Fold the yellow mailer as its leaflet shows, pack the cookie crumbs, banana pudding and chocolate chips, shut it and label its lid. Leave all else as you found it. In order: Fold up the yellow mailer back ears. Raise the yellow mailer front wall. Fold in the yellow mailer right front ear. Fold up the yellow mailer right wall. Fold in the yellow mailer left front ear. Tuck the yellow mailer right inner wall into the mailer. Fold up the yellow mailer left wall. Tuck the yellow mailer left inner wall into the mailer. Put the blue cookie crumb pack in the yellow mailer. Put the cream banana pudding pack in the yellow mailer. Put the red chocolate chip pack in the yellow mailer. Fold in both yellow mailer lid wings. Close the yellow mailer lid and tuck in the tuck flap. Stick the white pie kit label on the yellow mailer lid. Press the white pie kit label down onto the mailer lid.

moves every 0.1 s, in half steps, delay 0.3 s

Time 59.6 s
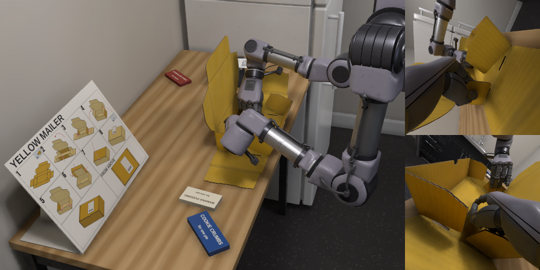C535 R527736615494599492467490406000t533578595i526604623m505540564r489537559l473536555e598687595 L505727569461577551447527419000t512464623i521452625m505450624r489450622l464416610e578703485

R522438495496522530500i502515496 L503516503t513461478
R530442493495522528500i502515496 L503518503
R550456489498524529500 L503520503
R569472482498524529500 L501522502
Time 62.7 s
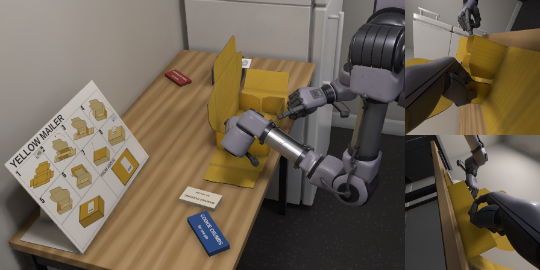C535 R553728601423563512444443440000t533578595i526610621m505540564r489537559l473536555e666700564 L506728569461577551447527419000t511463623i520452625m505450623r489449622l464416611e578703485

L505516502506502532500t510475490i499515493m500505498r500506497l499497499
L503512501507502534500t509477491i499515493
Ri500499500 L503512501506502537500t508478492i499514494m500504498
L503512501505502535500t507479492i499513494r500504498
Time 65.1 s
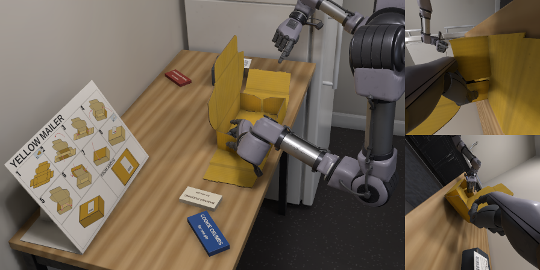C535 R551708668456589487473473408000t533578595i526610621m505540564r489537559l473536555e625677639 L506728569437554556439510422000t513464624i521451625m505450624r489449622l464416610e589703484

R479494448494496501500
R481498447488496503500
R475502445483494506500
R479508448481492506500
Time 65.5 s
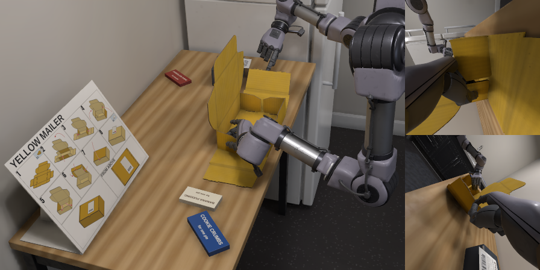C535 R542714665459590484477473406000t533578595i526610622m505540564r489537559l473536555e616676635 L506728569437553556439510422000t513464624i521452625m505450624r489449622l464416610e589703484

R487506466487494506500
R495502489495498502500
R502502499
Ri500501499
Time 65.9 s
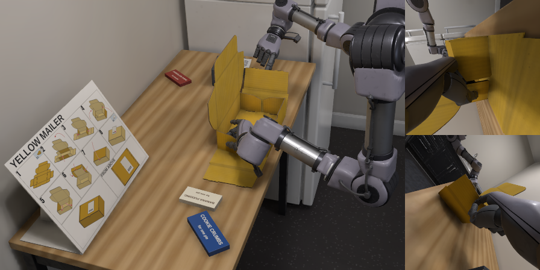C535 R537714654457586471483461409000t533578595i526609622m505540564r489537559l473536555e613678632 L505728569437554556439510422000t513464624i521452625m505450624r489449622l464415610e589703483

hold
Ri500501500
Rt500493508i500500501m500499505r500500501
Rt497473523i500498502m500500523r501497514l501497505
Rt490439531i500496502m500526552r500509545l501498527 Lt502482493i499511495r500502499
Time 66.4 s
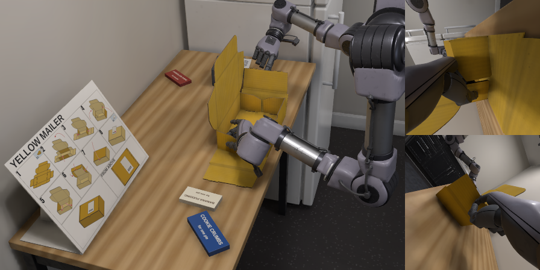C535 R537714653457585470484460410000t533578595i526610621m505540564r489537559l473536555e613678632 L506728569437553556439510422000t513464624i521452625m505450624r489449622l464415610e589703483

Rt487425521i500496502m500559554r497547561l496521550
Rt486439506m500557534r495564546l488561543
Rt490464496m500537509r496552517l487564520
Rm500519500r498524500l492539500
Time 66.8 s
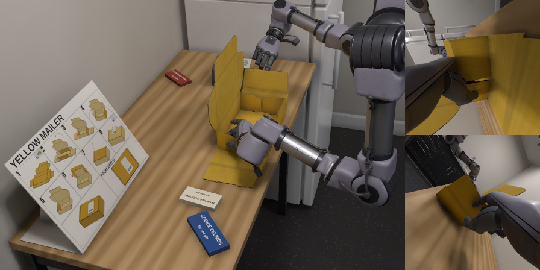C535 R537714653457585470484460410065t523512628i526606624m505577623r488561617l473543597e613678632 L506728569437554556439510422000t512464623i521451625m505450624r489449622l464415610e589703483

Rr499514498l496516494
Rm500507499l499507497
Rm500504499 Lt501483493
hold
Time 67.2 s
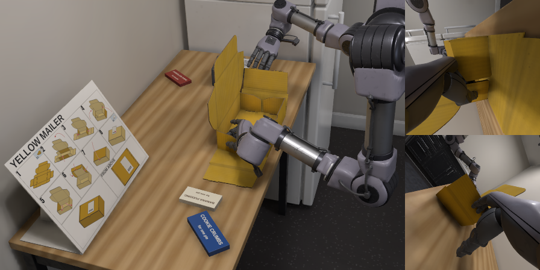C535 R537714653457585470484460410096t515488623i526605624m505604626r484601622l461597606e613678632 L506728569437554556439510422000t512464623i521451625m505450624r489449622l464415610e589703483

Rm500502500
hold
hold
hold
Rm500499500
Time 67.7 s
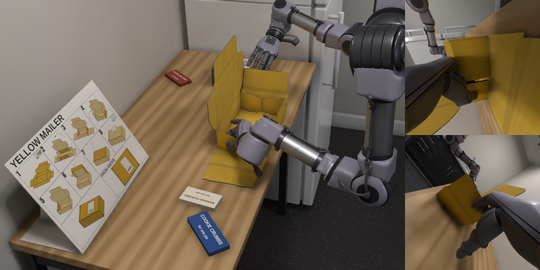C535 R537714653457585470484460410096t515488623i526605624m505607625r484606622l460602603e613678632 L506728569437554556439510422000t512464623i521452625m505450624r489449622l464414610e589703483

hold
Lt501483494m500504497r500501500
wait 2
R501494482500502500500t500507501i499494501m500498500r500498500l500499501 Lt502478491i499513494m500505497r500503499
R500490465500504500500t500510501i499491501m500494500r500495500l501496502 Lt505466483i498520490m500509495r500504498l499499500
R498490451t500512501i499489501m500492500r501492500l501494503 Lt506463480i498523488m500510494r500505498
R491494447t500511500i499490500m500490500r501491500l501493503 Lt506463480
R487502447t500506500i499490500m500490500r501490500l501494503 Ll500501500
R484510446t500506500i500495500m500489500r501489500l501495502 Ll500501500
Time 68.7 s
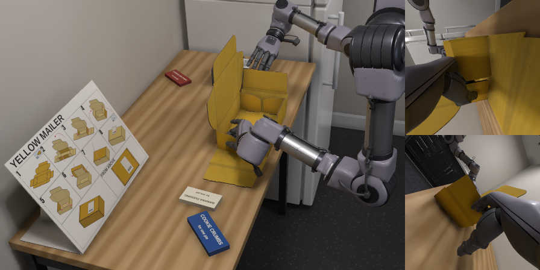C535 R537713648456585471482461410089t515496624i525597625m505602625r484602622l461598605e616682628 L505728569437554556439510422000t511463623i521452625m505450623r489449622l464414610e589703483

R484518450t500504500i500496500m500495500r500495500l501495501
R487524456502502499500t500504500m500495500r500496500
R486520454507502497500t500507500i500498500m500499500r500497500
R487516447513504494500t500501500i500502500m500497500
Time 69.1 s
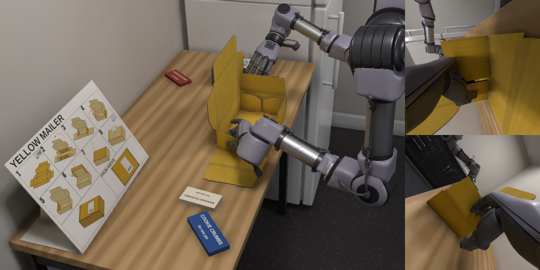C535 R534713637456585471482460410068t515505624i524587625m505589625r485589622l463590609e616687621 L505728569437554556439510422000t511463623i521452625m505450623r489449622l464414610e589703483

R485516443517506494500
R489520446521508493500i501506500m500499500
R494524461526510490500
R498528477528510489500i500503500
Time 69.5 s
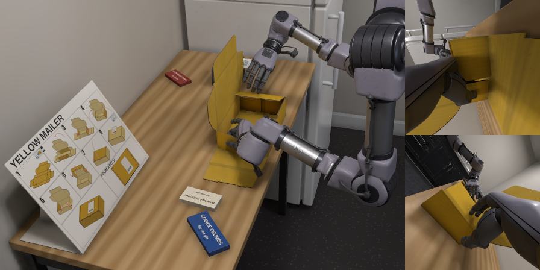C535 R531717627458588479478468408060t515509624i524583625m505586625r486586622l464586609e614691610 L505728569437554556439510422000t511463623i521452625m505450623r489450622l464414610e589703483

R502520490518508492500i500501501
hold
R503504501i500499501
Ri500497500
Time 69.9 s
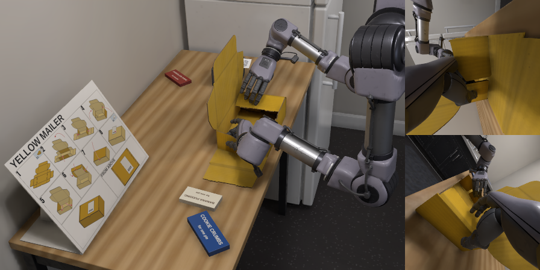C535 R529721622462592495471483406063t515508624i524588625m505586625r486586622l464586609e611694597 L505728569437554556439510422000t511463623i521452625m505450623r489450622l464414610e589703484

hold
Ri500497500
R504506500504500498500t500504500i500498500m500497500r500497500l501497500
R508518499506502493500t500506500i500496500m500495500r500495500l501495500
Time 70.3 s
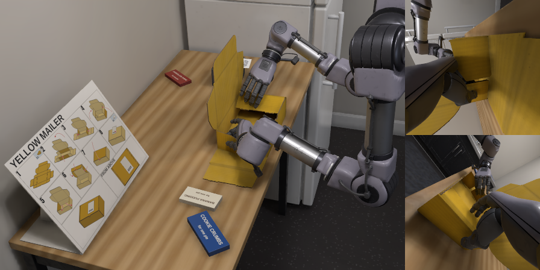C535 R530722622463593497470485406063t515508624i524588626m505586625r486586622l464586609e611694596 L505728569437554556439510422000t511463623i521452625m505450623r489450622l464414610e589703483

R512526497508504488500i500501500m500495500l501495500
R513530499509504485500t500505500i500501500m500495500r500495500l501495500
R510530502507502481500t500504500m500499500r500495500l501495500
R507530506505502478500t500504500m500501500r500495500l501495500
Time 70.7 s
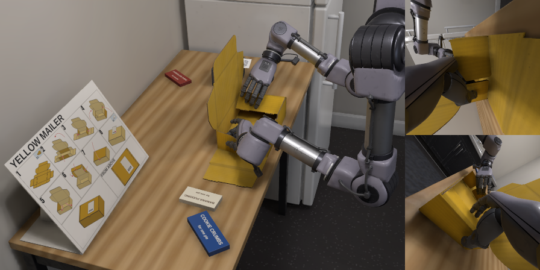C535 R531724622467594500468489406056t515513624i524587625m505582625r486582622l465581609e610694594 L505728569437554556439510422000t511463623i520452625m505450623r489450622l464414610e589703483

R506528508505504476500t500503500m500501500r500495500l501495500 Lt507463480i498524487l500501500
R509528509506504475500t500503500r500495500l501495500
R508524507507502477500t500503500r500500499l501495500
Rt500503500r500501500l501495500
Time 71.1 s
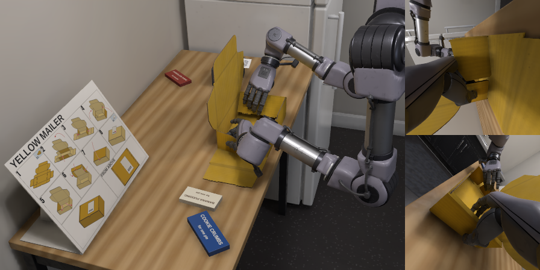C535 R533730622479598504466496406053t515517624i524588626m505582625r487577622l466576609e607693593 L505728569437554556439510422000t511463623i520452625m505450623r489450622l464414610e589703484

R503504501500500496500t500503500l501495500
Rt500503500l501495500
Rt500503500l500501500
Rt500503500l500501500
